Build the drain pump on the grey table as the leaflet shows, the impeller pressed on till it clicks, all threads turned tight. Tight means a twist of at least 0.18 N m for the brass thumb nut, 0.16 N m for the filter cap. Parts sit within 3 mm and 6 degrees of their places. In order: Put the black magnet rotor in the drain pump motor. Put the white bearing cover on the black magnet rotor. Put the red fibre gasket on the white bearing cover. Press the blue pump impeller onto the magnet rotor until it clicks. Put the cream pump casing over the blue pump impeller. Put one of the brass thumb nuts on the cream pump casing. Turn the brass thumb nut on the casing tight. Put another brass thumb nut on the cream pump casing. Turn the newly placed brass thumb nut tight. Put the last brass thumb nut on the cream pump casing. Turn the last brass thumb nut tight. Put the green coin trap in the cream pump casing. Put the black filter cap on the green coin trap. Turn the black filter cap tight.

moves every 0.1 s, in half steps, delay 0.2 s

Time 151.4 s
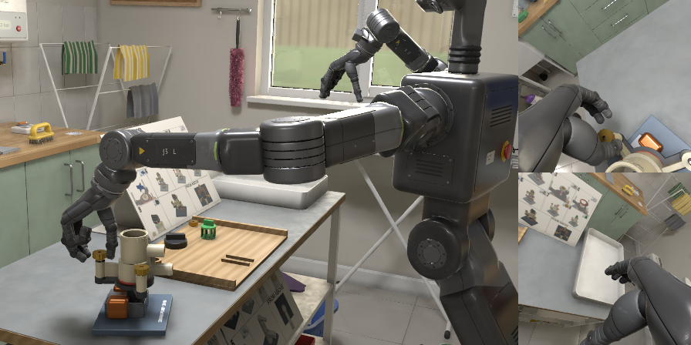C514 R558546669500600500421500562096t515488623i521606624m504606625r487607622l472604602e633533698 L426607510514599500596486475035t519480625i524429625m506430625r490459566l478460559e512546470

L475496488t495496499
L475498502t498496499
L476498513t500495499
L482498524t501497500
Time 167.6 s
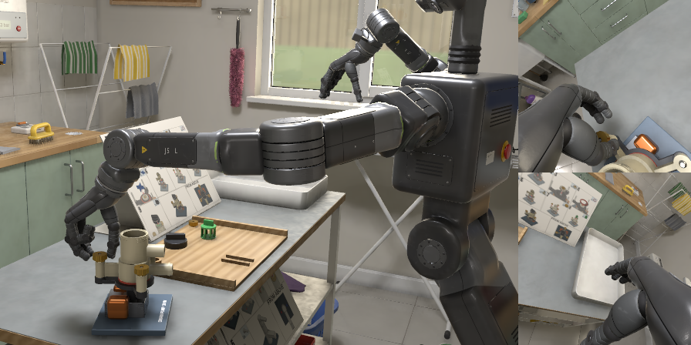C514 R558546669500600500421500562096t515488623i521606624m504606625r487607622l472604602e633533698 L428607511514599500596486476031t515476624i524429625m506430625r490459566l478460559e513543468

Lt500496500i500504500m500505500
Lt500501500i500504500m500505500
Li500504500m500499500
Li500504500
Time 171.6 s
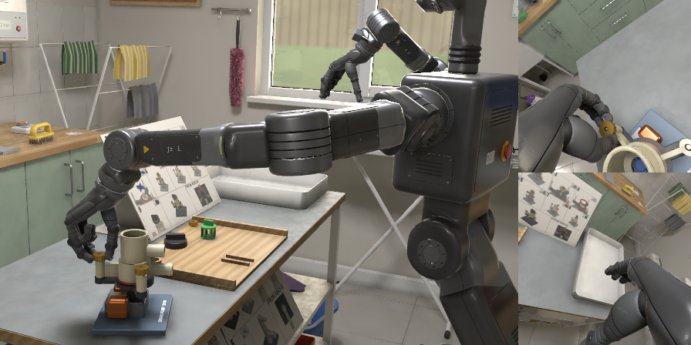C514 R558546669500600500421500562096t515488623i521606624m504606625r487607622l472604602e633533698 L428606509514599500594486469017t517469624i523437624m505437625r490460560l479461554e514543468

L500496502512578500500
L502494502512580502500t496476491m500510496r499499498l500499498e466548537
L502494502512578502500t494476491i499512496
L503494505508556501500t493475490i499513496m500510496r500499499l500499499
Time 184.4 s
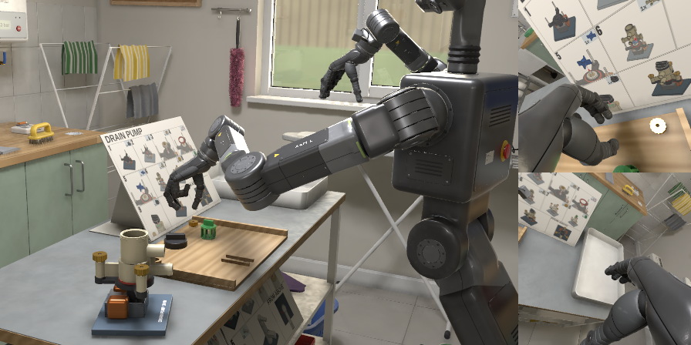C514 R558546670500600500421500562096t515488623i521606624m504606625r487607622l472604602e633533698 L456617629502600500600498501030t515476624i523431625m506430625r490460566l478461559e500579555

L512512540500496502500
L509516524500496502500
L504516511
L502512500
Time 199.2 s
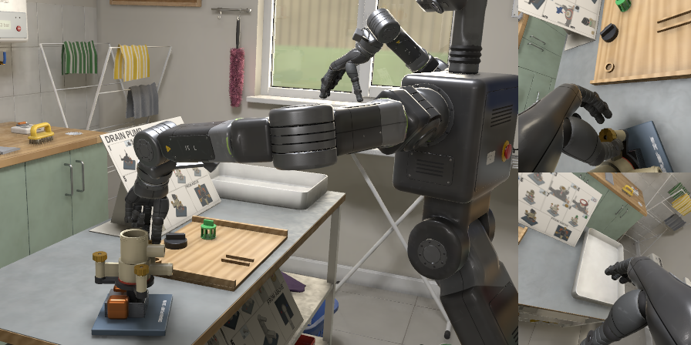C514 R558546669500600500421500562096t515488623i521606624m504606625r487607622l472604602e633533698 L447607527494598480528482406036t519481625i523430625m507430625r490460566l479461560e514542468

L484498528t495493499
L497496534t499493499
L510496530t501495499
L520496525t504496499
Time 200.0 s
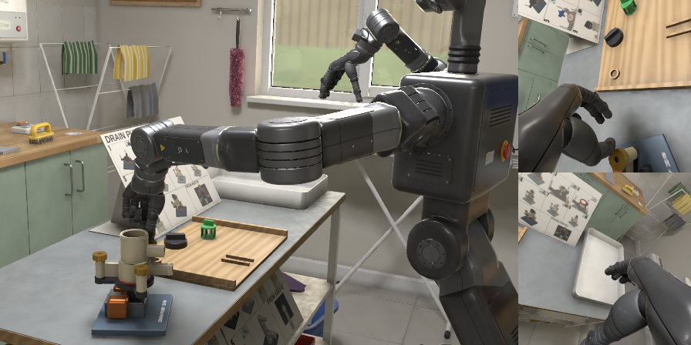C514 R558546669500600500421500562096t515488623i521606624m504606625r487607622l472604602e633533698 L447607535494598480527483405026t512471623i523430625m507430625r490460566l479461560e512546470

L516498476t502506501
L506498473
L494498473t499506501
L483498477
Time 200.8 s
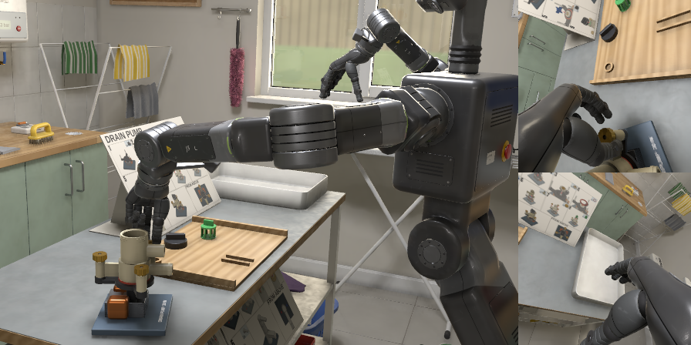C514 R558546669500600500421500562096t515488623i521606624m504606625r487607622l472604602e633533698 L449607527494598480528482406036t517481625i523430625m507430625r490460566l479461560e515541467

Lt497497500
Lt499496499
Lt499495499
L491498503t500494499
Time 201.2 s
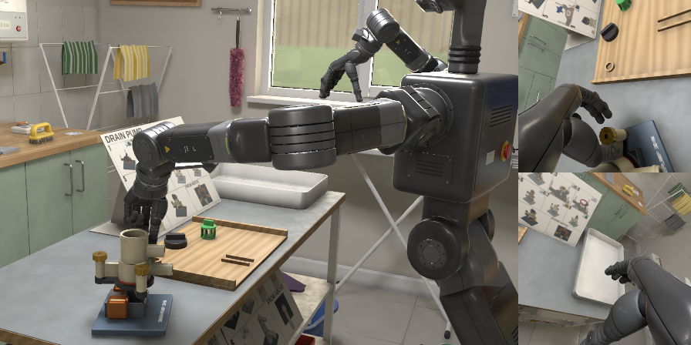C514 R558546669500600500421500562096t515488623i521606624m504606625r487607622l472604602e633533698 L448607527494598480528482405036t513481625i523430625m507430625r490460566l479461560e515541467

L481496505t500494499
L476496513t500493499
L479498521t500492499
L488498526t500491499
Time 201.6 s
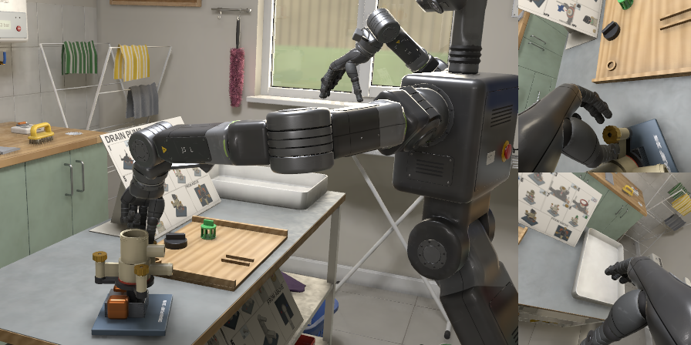C514 R558546669500600500421500562096t515488623i521606624m504606625r487607622l472604602e633533698 L445607528494598480528483405036t514481625i523430625m507430625r490460566l479461560e513543469

L497496532t502490499
L509496532t504491499
L520498527t505493499
L530500517t506497500
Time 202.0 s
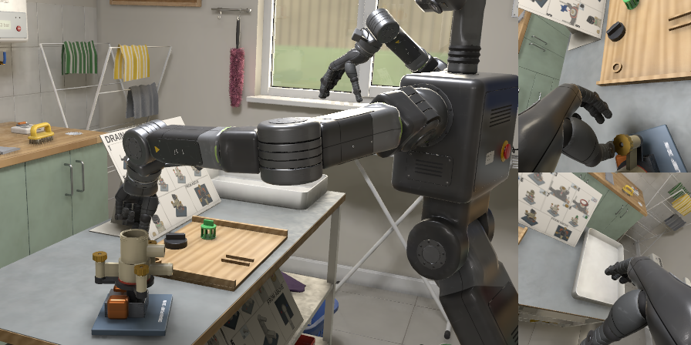C514 R558546669500600500421500562096t515488623i521606624m504606625r487607622l472604602e633533698 L443607533494598480527483405029t511473624i523430625m507430625r490460566l479461560e511547471

L532500505t502503500
L527498492t500505501
L522498485t499505501
L513498478t499506501
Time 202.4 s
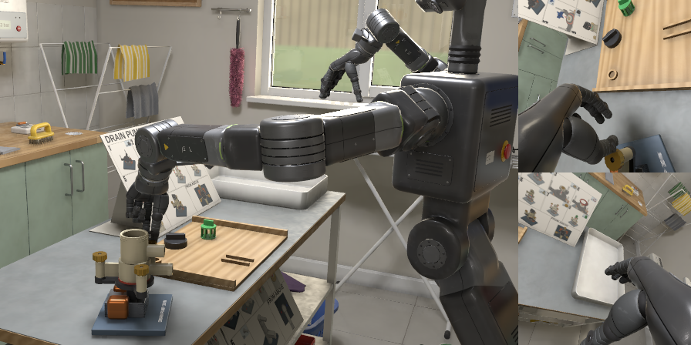C514 R558546669500600500421500562096t515488623i521606624m504606625r487607622l472604602e633533698 L449607534494598480527483405027t516472623i523430625m507430625r490460566l479461560e513544469

L506498473t498508501
L494498471t497510501
L484498473t496510501
L474500482t494509501
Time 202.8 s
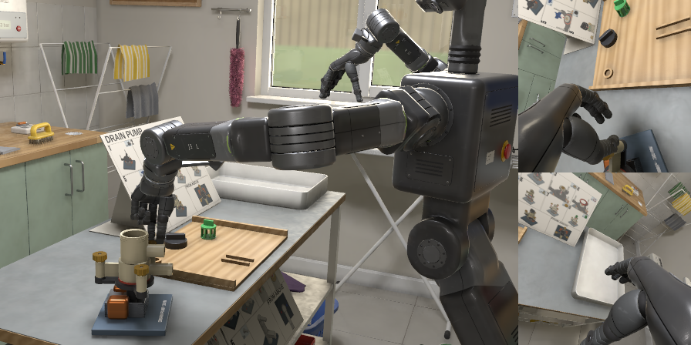C514 R558546669500600500421500562096t515488623i521606624m504606625r487607622l472604602e633533698 L451607530494598480527483405028t519473624i523430625m507430625r490460566l479461560e515541467

L469500493t493505501
L469498507
L477498519t497497500
L488496525t499495499
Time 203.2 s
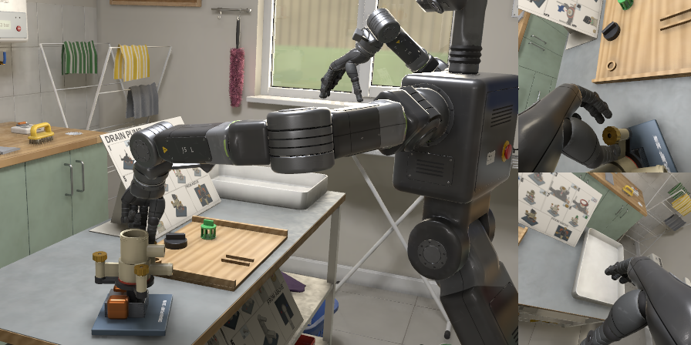C514 R558546669500600500421500562096t515488623i521606624m504606625r487607622l472604602e633533698 L444607528494598480528483405038t512483625i523430625m507430625r490460566l479461560e513544469

L500496528t502495499
L510496528t504494499
L521498523t505494500
L528498516t507495500
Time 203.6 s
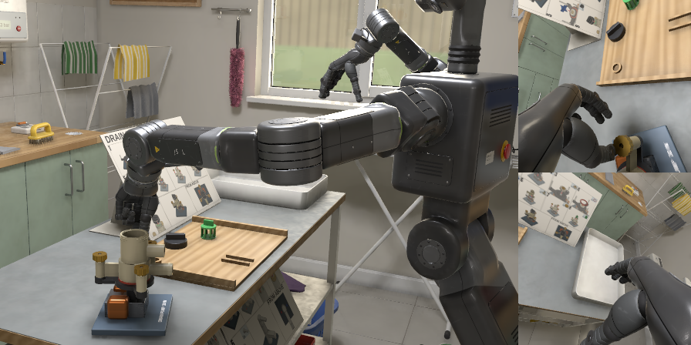C514 R558546669500600500421500562096t515488623i521606624m504606625r487607622l472604602e633533698 L443607532494598480527482405035t509480624i523430625m507430625r490460566l479461560e511547471

L535500507t509497500
L533500495t509500501
L529500482t506503501
L516498476t501503501
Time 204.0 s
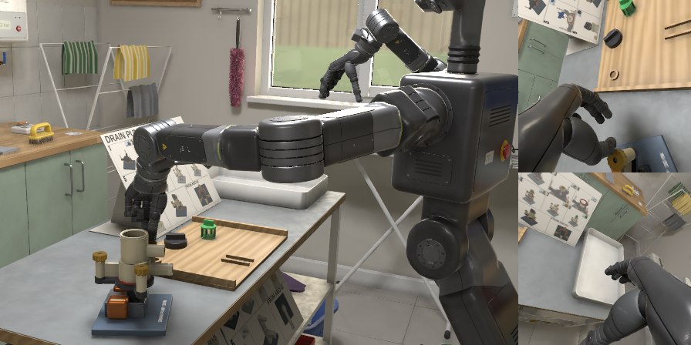C514 R558546670500600500421500562096t515488623i521606624m504606625r487607622l472604602e633533698 L449607535494598480527482405028t517473624i523430625m507430625r490460566l479461560e512545469

L506498473t498504500
L493498477t496503500
L483498479
L476498486t494504500
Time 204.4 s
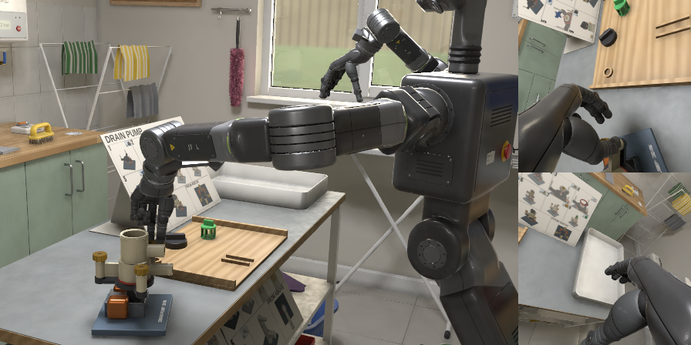C514 R558546669500600500421500562096t515488623i521606624m504606625r487607622l472604602e633533698 L450607530494598480527483405029t520474624i523430625m507430625r490460566l479461560e515540467

L469498493t491503500
L469498507t490499500
L475498520t492496499
L486498528t496493499
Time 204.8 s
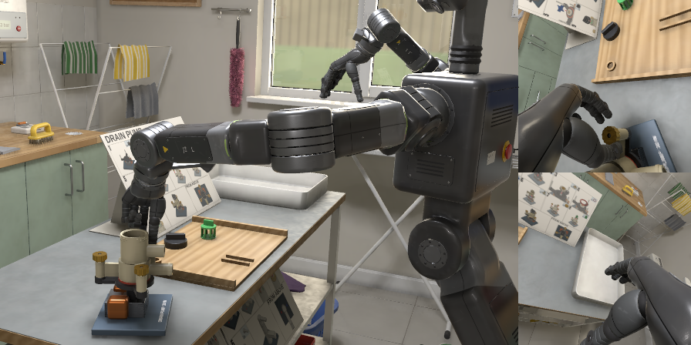C514 R558546669500600500421500562096t515488623i521606624m504606625r487607622l472604602e633533698 L446607527494598480528482406038t514483625i523430625m507430625r490460566l479461560e513544469

L498498530t500495499
L510496528t502495500
L519496523t504497500
L528498514t506498500
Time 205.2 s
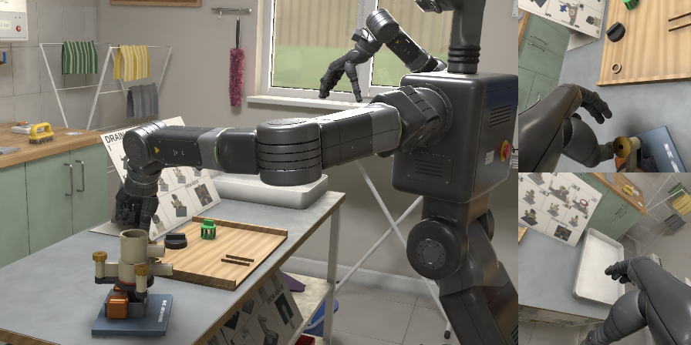C514 R558546669500600500421500562096t515488623i521606624m504606625r487607622l472604602e633533698 L444607533494598480527482405032t508477624i523430625m507430625r490460566l479461560e511547471

L530498502t506500501
L529498492t507502501
L527500484t506504501
L518500476t505506501
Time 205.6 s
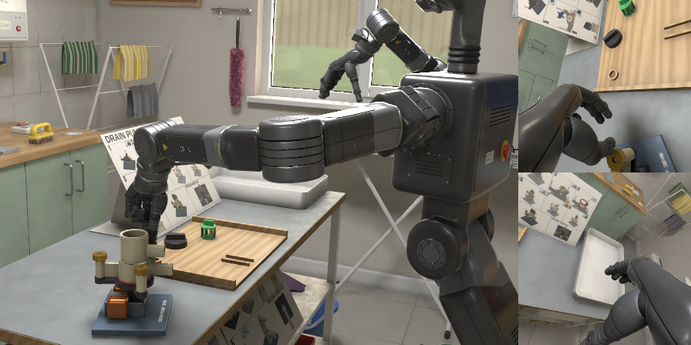C514 R558546669500600500421500562096t515488623i521606624m504606625r487607622l472604602e633533698 L448607535494598480527483405026t513471624i523430625m507430625r490460566l479461560e512545469

L506498471t502507501
L494498473t499505501
L483498477t496506501
L482498485t494505501
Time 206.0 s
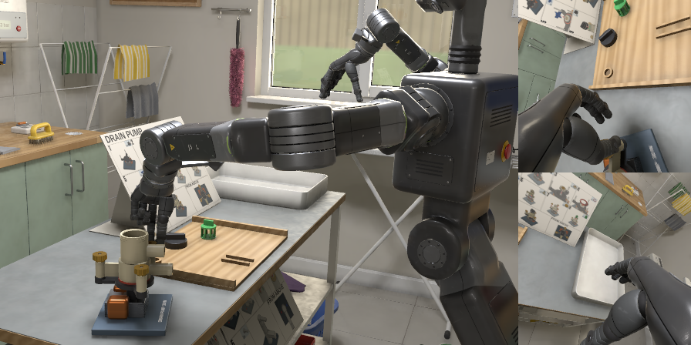C514 R558546669500600500421500562096t515488623i521606624m504606625r487607622l472604602e633533698 L450607530494598480527483405029t521474624i523430625m507430625r490460566l479461560e515541467

L487498492t493504500
Lt492500499
Lt493498499
Lt494496499
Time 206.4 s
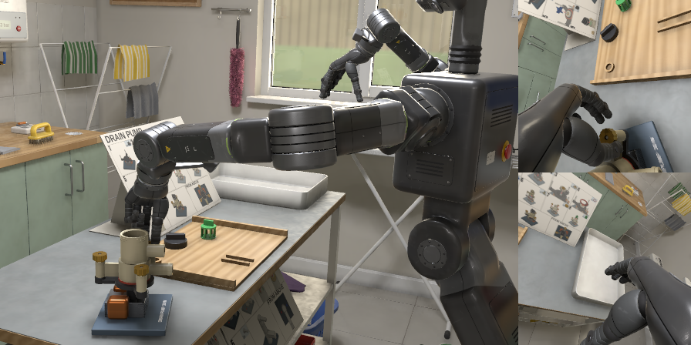C514 R558546669500600500421500562096t515488623i521606624m504606625r487607622l472604602e633533698 L448607528494598480528482405037t517482625i523430625m507430625r490460566l479461560e515541467

Lt495495499
Lt496494499
Lt497493499
Lt498492499
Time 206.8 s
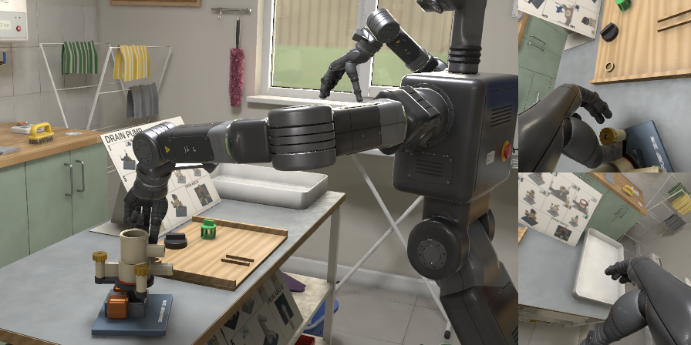C514 R558546669500600500421500562096t515488623i521606624m504606625r487607622l472604602e633533698 L448608527494598480528482406037t513482625i523430625m507430625r490460566l479461560e515541467

Lt498492499
Lt499491499
L491496505t499491499
L479496507t499490499
L474498514
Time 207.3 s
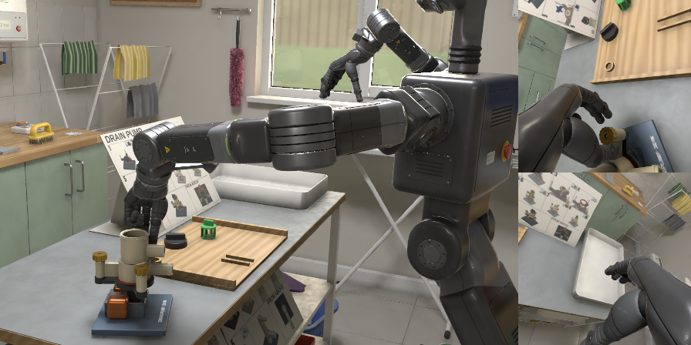C514 R558546669500600500421500562096t515488623i521606624m504606625r487607622l472604602e633533698 L448608527494598480528482406035t513480625i523430625m507430625r490460566l479461560e515541467

L476498523t500489498
L488498528
L497496532t504491498
L512496530t505494499
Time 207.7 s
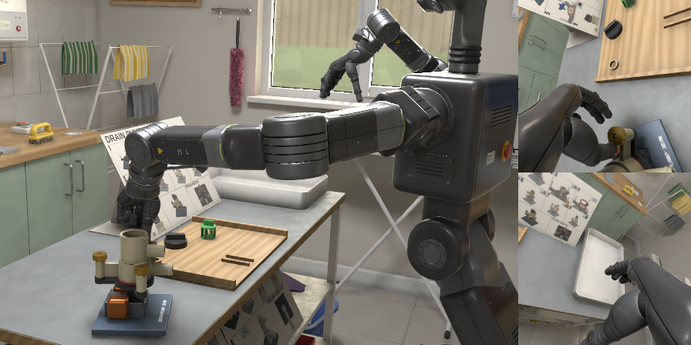C514 R558546669500600500421500562096t515488623i521606624m504606625r487607622l472604602e633533698 L444608529494598480528482405031t511476624i523430625m507430625r490460566l479461560e512546470

L520496525t505498500
L526498514t502505501
L528500504t500507501
L526498492
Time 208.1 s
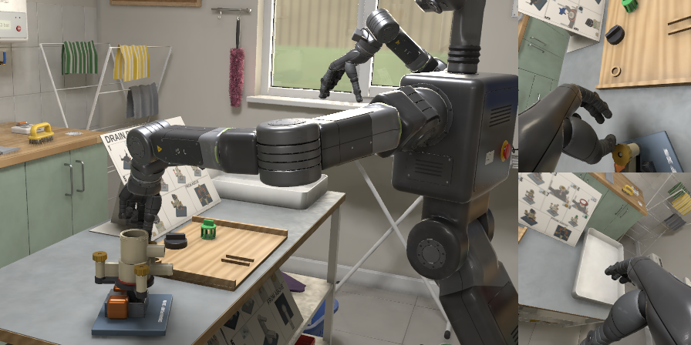C514 R558546669500600500421500562096t515488623i521606624m504606625r487607622l472604602e633533698 L446607535494598480527482405025t516470623i523430625m507430625r490460566l479461560e511547471

L523498483t500506501
L516498476t500507501
L506498471t499510502
L492498471t498511502
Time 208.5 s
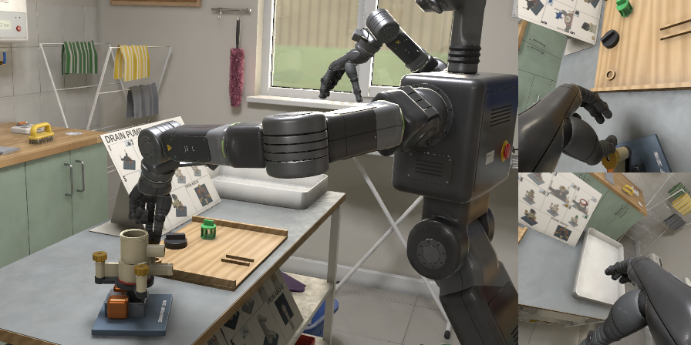C514 R558546669500600500421500562096t515488623i521606624m504606625r487607622l472604602e633533698 L450608534494598480527483405025t516470623i523430625m507430625r490460566l479461560e514542468

L482498473t496510502
L472498484t494508501
L468498495t493504500
L470498510t495499499
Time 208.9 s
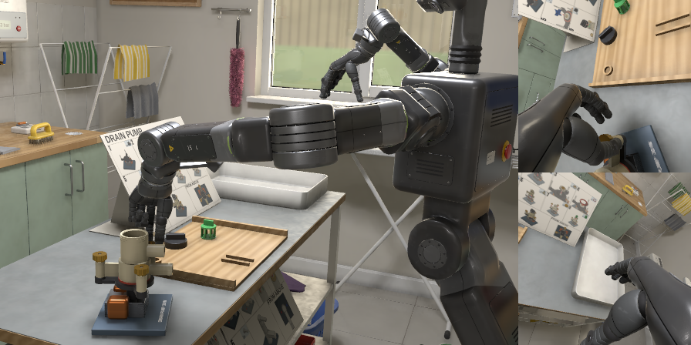C514 R558546669500600500421500562096t515488623i521606624m504606625r487607622l472604602e633533698 L449608528494598480528482406036t519481625i523430625m507430625r490460566l479461560e515541467

L479498519t497496499
L490498525t500495500
L500496528t502494500
L510498526t504494500
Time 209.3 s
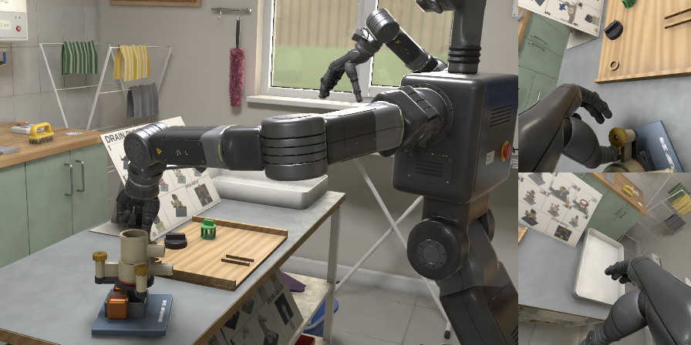C514 R558546669500600500421500562096t515488623i521606624m504606625r487607622l472604602e633533698 L443608530494598480528483405038t511483625i523430625m507430625r490460566l479461560e511547470

L521498523t505493499
L530498517t507494499
L536500505t508497500
L533500493t508500501
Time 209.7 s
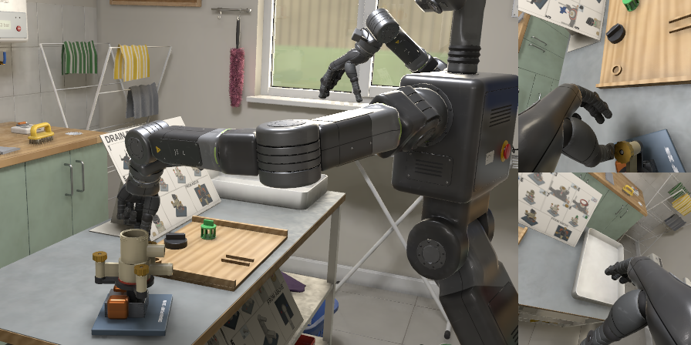C514 R557546669500600500421500562096t515488623i521606624m504606625r487607622l472604602e633533698 L445607534494598480527483405030t510475624i523430625m507430625r490460566l479461560e511547471

L527500482t505503501
L522498485
L521498495t499503500
L515498492t497502500
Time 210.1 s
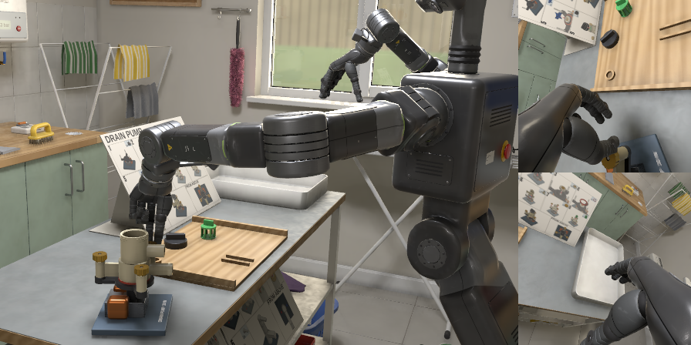C514 R558546669500600500421500562096t515488623i521606624m504606625r487607622l472604602e633533698 L451608533494598480528482405029t518474624i523430625m507430625r490460566l479461560e514542468

L506498475
L489494464t498501500
L475488466t499500500i500501500m500501500
L477488480t499496500i500505500m500505500
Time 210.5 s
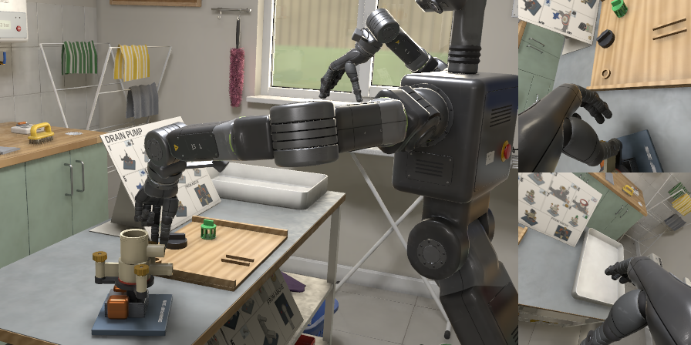C514 R558546669500600500421500562096t515488623i521606624m504606625r487607622l472604602e633533698 L453608529494598480527482405031t516476624i523430625m507430625r490460566l479461560e516538466

hold
Lt500496500i500505500m500505500
Lt500501500i500505500m500505500
Li500505500m500505500
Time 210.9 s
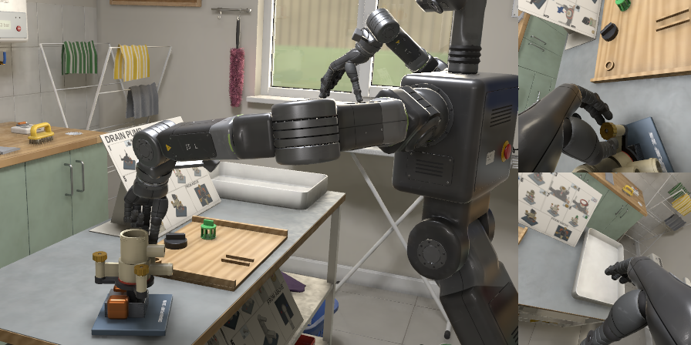C514 R558546669500600500421500562096t515488623i521606624m504606625r487607622l472604602e633533698 L449606525494598480527483405025t515474624i523434625m507434625r490460566l479461560e516539466

Li500505500m500505500
Li500505500m500501500
Li500506500
L502498498500502500500t500491499i499503499m499505498l500500499
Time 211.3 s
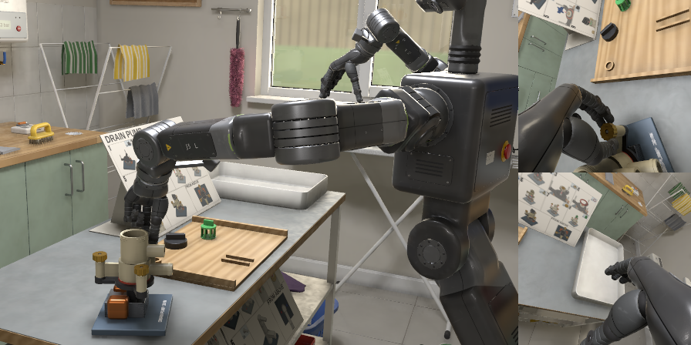C514 R558546669500600500421500562096t515488623i521606624m504606625r487607622l472604602e633533698 L449606526494598480527483405021t515476624i524440626m507439626r490460566l479461560e516539466

L502498498498510500500t501481495i498507497m499510496r500500497l500500497
L502498498497528495500t502478493i498509495m499511495l501500497
L500498500497546491500t501480494i498511496r500500497
L500498500498556488500r500500497l501499497
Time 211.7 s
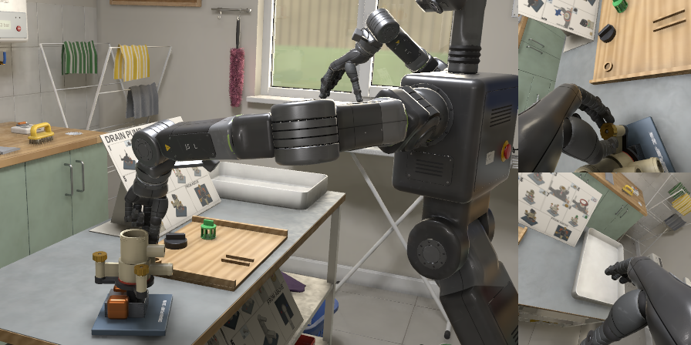C514 R558546669500600500421500562096t515488623i521606624m504606625r487607622l472604602e633533698 L449606525493598480519481404018t516472624i523440626m506439625r490460564l479461557e515540467

L500498500496558487500e466546535
L500498500494558487500t499478493i498512495m500511495r500500497l500500498
L500496500494558489500t499475491i498514494m500512494r499500497l500500498
L500498500496558489500t499474490m500513494l500500498
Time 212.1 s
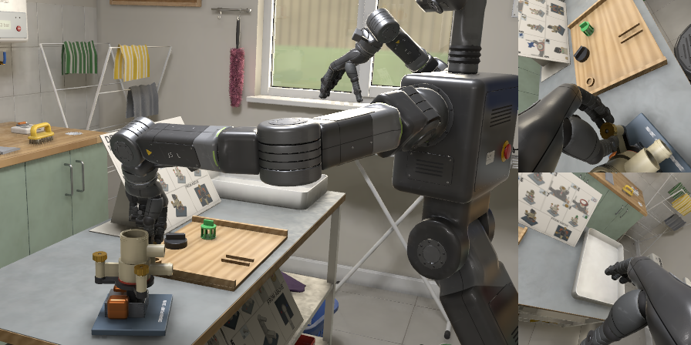C514 R558546669500600500421500562096t515488623i521606624m504606625r487607622l472604602e633533698 L449606525494598481474480406017t517472624i523440625m506440625r491460560l479461554e509549474

L500496500496552489500r500499497l500499498
L500496500497530493500r500499498
Ll500499499
hold
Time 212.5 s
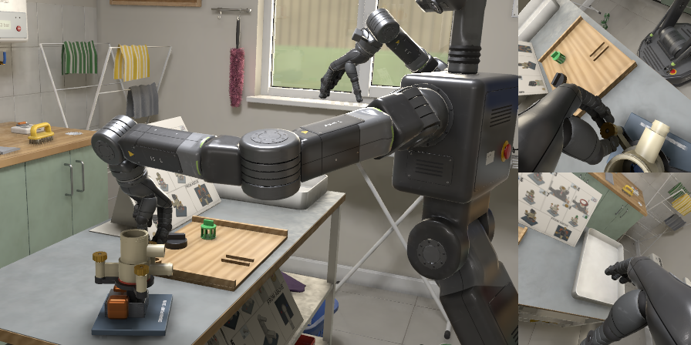C514 R558546669500600500421500562096t515488623i521606624m504606625r487607622l472604602e633533698 L449606525494598481447481417017t517472624i524441625m507440625r490459557l479460552e503555482

L500496502498500502500t498474491r500499499l500499499
hold
Lt498476492i498512496m499511496
Lt499489497i499506498m499505498
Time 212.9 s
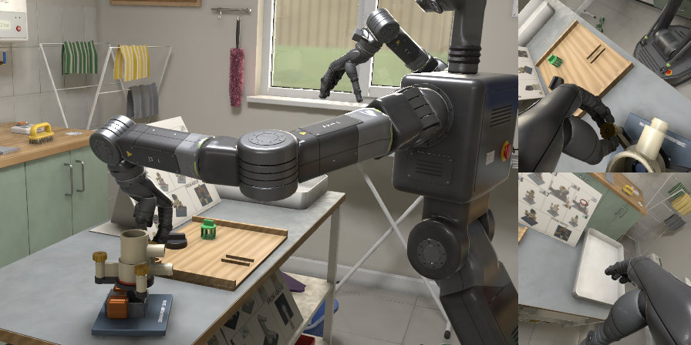C514 R558546669500600500421500562096t515488623i521606624m504606625r487607622l472604602e633533698 L449606525494598481447480418017t517472624i524441625m507440625r490458556l478459551e503555482

L498496500500496502500t501500500i500499500m499500500r500501501l500500501
L498498500501466508500t500501500m500499500
L498498500504422517500t500502500i500499500m501499500
L500498500505394521500t499502500i499499500m501499500
L502496498507386523500t499501500m499500500r500500502l501501502
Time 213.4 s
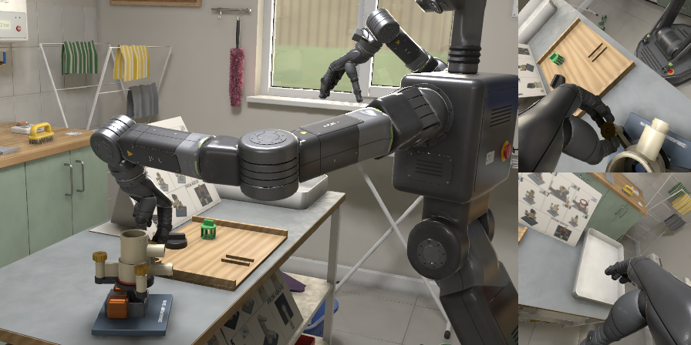C514 R558546669500600500421500562096t515488623i521606624m504606625r487607622l472604602e633533698 L448607525494598480469479407022t517474624i524438626m507437625r490459557l478458552e507552476

L502496500507414519500t498494500i499502500m499501500r500501509l501502508
L502496502506456511500t498494500i500502499l501502507
hold
Lt500493498i499506498m500504498r500499501
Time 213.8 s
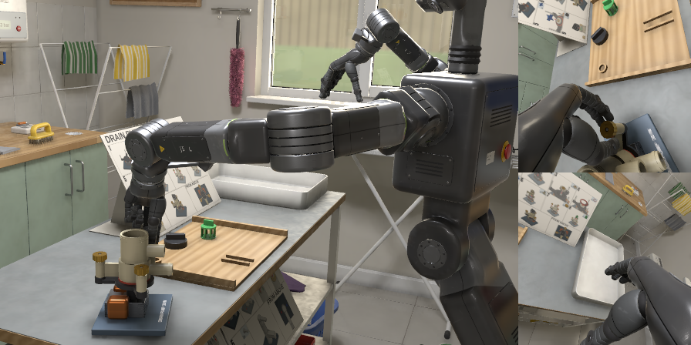C514 R558546669500600500421500562096t515488623i521606624m504606625r487607622l472604602e633533698 L449606525494598480526482405021t516473625i524437626m506437626r490460565l479461558e516539466

Lt502482494i498510497m499509496r500499498l500500498
Lt503472489i498515495m499513494r500500497
L502496502t503471489r500500497l501500497
Li498515495r500500497
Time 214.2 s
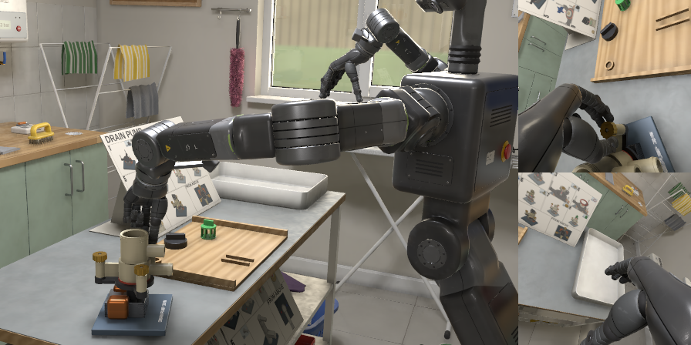C514 R558546669500600500421500562096t515488623i521606624m504606625r487607622l472604602e633533698 L449606525494598481527483405018t516472624i524438625m506439625r490459565l479461558e516539466

Lr500500497l501499498
L502496502498508498500i497514495r500500497l500500498
L502496502497534493500r499500497l500500498
L502496502496560487500t501476492i497512496m500510496l500500498
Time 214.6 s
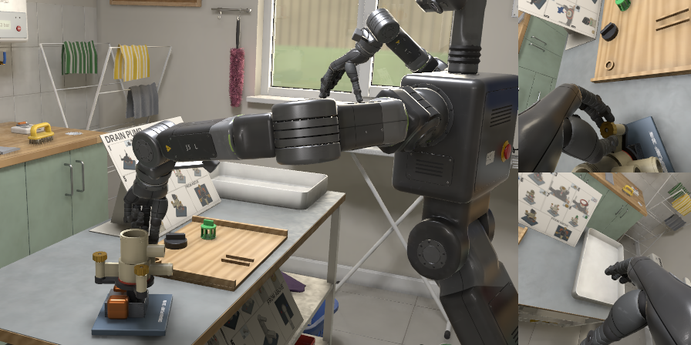C514 R558546669500600500421500562096t515488623i521606624m504606625r487607622l472604602e633533698 L449606525494598481527483405017t516471624i525439625m506439625r491460561l480460555e516539466

L502496502494576485500t501481494i498510497m500508497r500499497l500499498
L502496502494578485500t501477492i498511496m500509496l500499498e456560552
L502498502494578485500t501474491i498513495m499510496r500499498
L504496503494570485500t501472489i497515494m499511495r499499499l500499499
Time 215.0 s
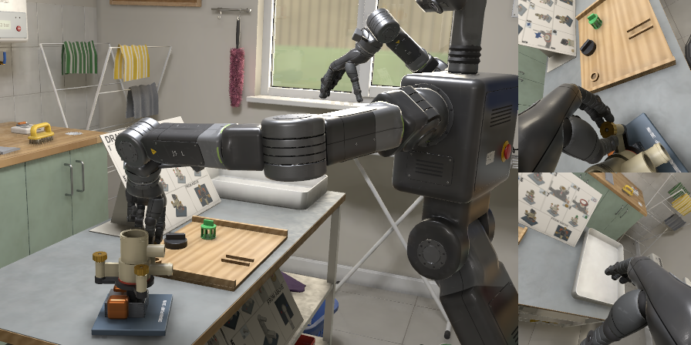C514 R558546669500600500421500562096t515488623i521606624m504606625r487607622l472604602e633533698 L449606525493598481485480403018t517472624i524438626m506439625r490459558l479460553e509550473

L504496501496546489500m500510496
L504496501t500472489r500499499l500499499
Lm500508497r500498499
hold
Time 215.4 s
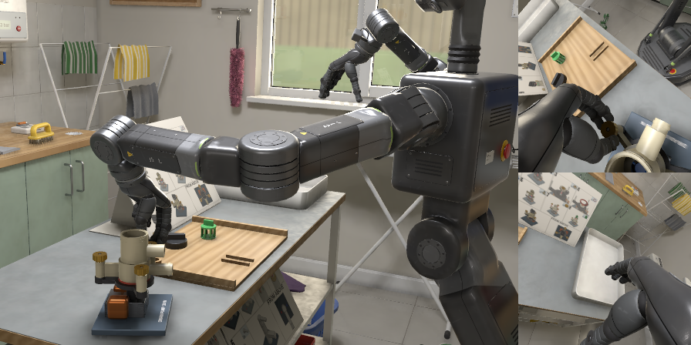C514 R557546669500600500421500562096t515488623i521606624m504606625r487607622l472604602e633533698 L448607525494598481447481417017t518471624i523438625m506441624r490458556l478458551e503556482

Lt499473490i498515495m500507497
Lt499487497i499507498m500504499r500501500
L506496499498498502500t501500500i500499500m501500500
L506496499499470508500t500501500m500499500
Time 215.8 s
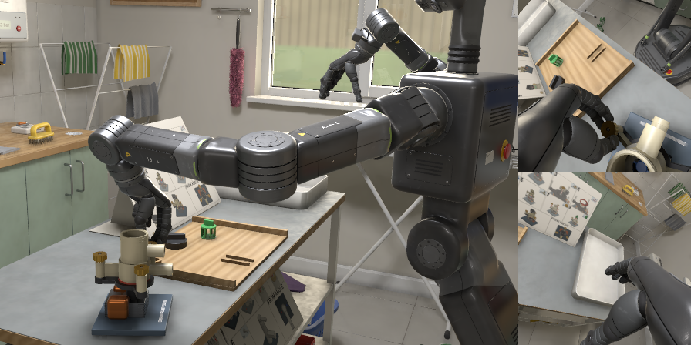C514 R558546669500600500421500562096t515488623i521606624m504606625r487607622l472604602e633533698 L448606525494598481447481417017t517471624i524438626m506441624r490457556l478458551e503556482

L504498499502428516500t500501500i500498500m500498500
L505496497505398521500t500501500i500498500m500498500
L505496497509388524500t501502500i500497500m500497500
L502496500509410520500t498497500i500506500r500502510l501503509
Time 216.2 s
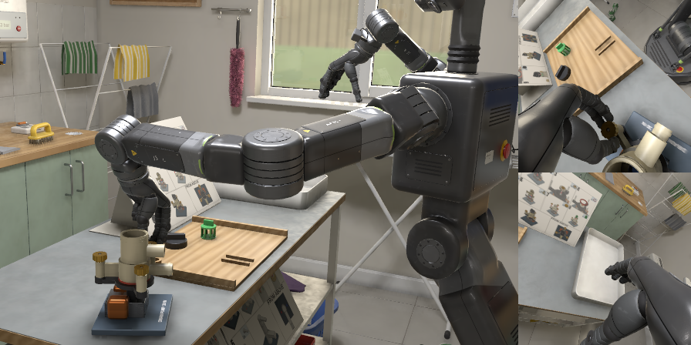C514 R557546669500600500421500562096t515488623i521606624m504606625r487607622l472604602e633533698 L449607525493598479477478405022t517474625i523436626m506438625r490458556l478458551e510548472

L502496502506454511500t498498500i500506500m499500500
Lt498493499i500503499m500502500
L500498500500498500500t500484496i499506497m500507498r500499500l500499500
L500498500t502474491i498511495m500511495r500500497l500500497
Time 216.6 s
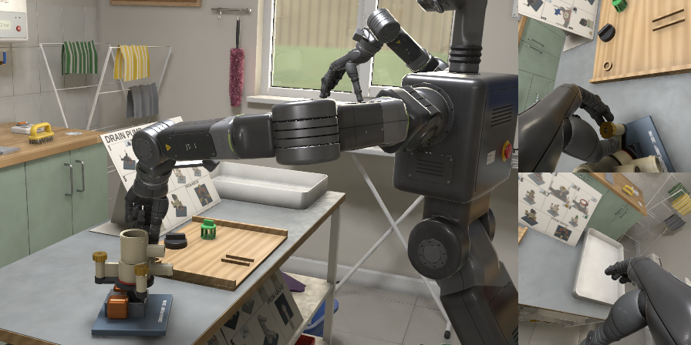C514 R558546669500600500421500562096t515488623i521606624m504606625r487607622l472604602e633533698 L449606525493598480527482405022t516473625i524437626m506435625r490460565l479461559e516538466

Lt502473489i498513495m499512494r500500497l501500497
Lt502480494i498511497m500510497r500500497l501499497
Lt502479493i498512497m500510497r500500497l501499498
Lt503476491i497513496m500511496l500500498
